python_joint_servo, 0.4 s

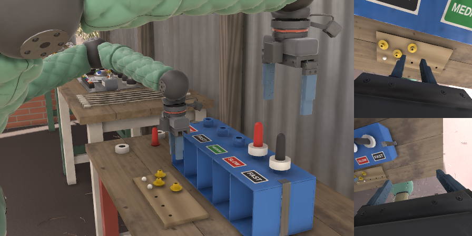R joints -23 133 32 96 128 -88 26, 721 -439 400, 0 0 -100, 0 -100 0, 110. L joints 105 32 -98 113 101 -84 80, 668 15 137, 1 0 -100, 0 -100 0, 35. Torso joints 478. Base. Camera 237 -1101 611, 35 89 -29, 93 -37 -2
right.servo_j([-0.399, 2.314, 0.563, 1.671, 2.242, -1.535, 0.448])
right.gripper.move(0.110)
left.servo_j([1.836, 0.564, -1.716, 1.978, 1.761, -1.474, 1.394])
left.gripper.move(0.035)
torso.move(0.478)
base.move(0.000, 0.000, 0.000)

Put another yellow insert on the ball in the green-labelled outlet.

right.servo_j([-0.398, 2.312, 0.563, 1.674, 2.241, -1.535, 0.449])
left.servo_j([1.768, 0.564, -1.769, 1.997, 1.675, -1.412, 1.413])
